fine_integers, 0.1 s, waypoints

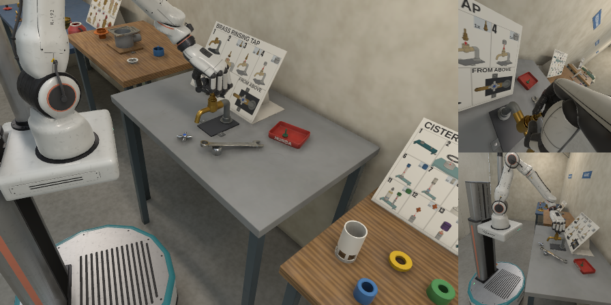R 544 139 982, 3 -4 -100, 78 -62 4, 6, tips 24 44 155, 26 79 158, 9 62 105, -14 57 94, -30 56 84. Base. Camera 223 -875 1570, 28 73 -62, 94 -33 4
54358,13938,98177,27895,13491,113,567,2439,4351,15475,2605,7924,15775,913,6173,10545,-1370,5742,9404,-3012,5562,8439,0,0,0

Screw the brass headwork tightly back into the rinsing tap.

54323,13969,98191,27610,14088,282,426,2421,4368,15482,2650,7708,15718,927,6198,10473,-1374,5748,9423,-3000,5566,8372,12,-44,-1
